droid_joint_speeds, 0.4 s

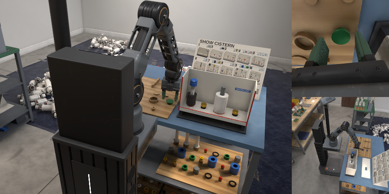R joints 14 28 120 0 33 -19, 436 -90 50, -1 1 -100, 8 -100 -1, 56. Torso joints 483. Base. Camera -730 -365 701, 83 29 -48, 35 -94 3

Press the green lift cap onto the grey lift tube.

[-0.01, 0.13, 0.00, -0.04, -0.16, 0.07, 0.41, 0.000, 0.000, 0.000, 0.000]
